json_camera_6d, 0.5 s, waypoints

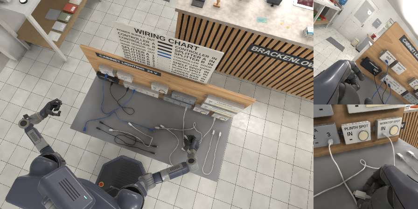R 219 243 1380, -40 -24 88, 79 -58 20, 12, tips 15 28 124, 15 66 125, 6 43 74, -10 40 65, -21 39 59. L -630 23 1277, 99 4 14, 1 95 -31, 25, tips 16 -19 107, 17 -74 108, 6 -44 74, -10 -40 66, -21 -39 60. Base. Camera 1402, 0 -31 -95
{"right": {"position": [0.219, 0.243, 1.380], "rotation": [-0.470, -0.775, -0.423, 0.787, -0.585, 0.197], "gripper": 0.012, "thumb": [0.015, 0.028, 0.124], "index": [0.015, 0.066, 0.125], "middle": [0.006, 0.043, 0.074], "ring": [-0.010, 0.040, 0.065], "little": [-0.021, 0.039, 0.059]}, "left": {"position": [-0.630, 0.023, 1.277], "rotation": [0.144, -0.309, -0.940, 0.007, 0.950, -0.312], "gripper": 0.025, "thumb": [0.016, -0.019, 0.107], "index": [0.017, -0.074, 0.108], "middle": [0.006, -0.044, 0.074], "ring": [-0.010, -0.040, 0.066], "little": [-0.021, -0.039, 0.060]}, "base": [0.000, 0.000, 0.000]}

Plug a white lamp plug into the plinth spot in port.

{"right": {"position": [0.219, 0.244, 1.383], "rotation": [-0.470, -0.775, -0.422, 0.787, -0.584, 0.196], "gripper": 0.005, "thumb": [0.015, 0.033, 0.125], "index": [0.016, 0.060, 0.126], "middle": [0.006, 0.043, 0.075], "ring": [-0.010, 0.040, 0.066], "little": [-0.021, 0.039, 0.058]}, "left": {"position": [-0.630, 0.023, 1.277], "rotation": [0.144, -0.309, -0.940, 0.007, 0.950, -0.312], "gripper": 0.025, "thumb": [0.016, -0.019, 0.107], "index": [0.017, -0.074, 0.108], "middle": [0.006, -0.044, 0.074], "ring": [-0.010, -0.040, 0.066], "little": [-0.021, -0.039, 0.059]}, "base": [0.000, 0.000, 0.000]}
